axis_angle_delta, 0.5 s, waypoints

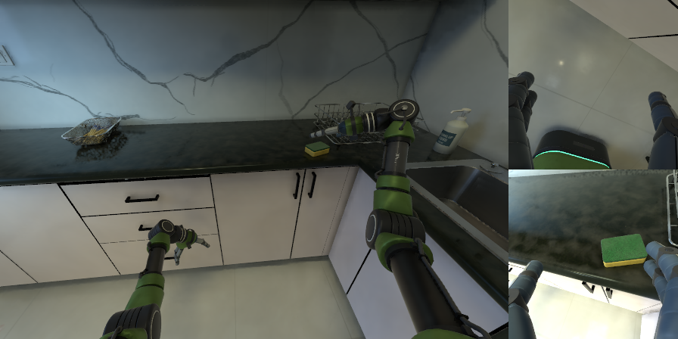R 799 -360 993, 77 34 -54, 34 -94 -10, 119, tips 0 -69 146, 12 68 147, -12 68 147. L 710 225 454, 9 -3 -100, 40 -91 7, 126, tips 0 75 145, 12 -74 147, -12 -74 147. Camera 123 -10 1296, 83 -8 -55, -10 -99 0

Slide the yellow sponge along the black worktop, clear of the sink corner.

right position: 5.0 -3.6 -4.9; rotation: -0.72 -0.33 -0.61 7.6; gripper: 12.0; thumb: 0.0 -0.1 0.0; index: 0.0 0.0 0.0; middle: 0.0 0.0 0.0
left position: 0.0 0.0 0.0; rotation: -0.64 -0.76 -0.03 0.1
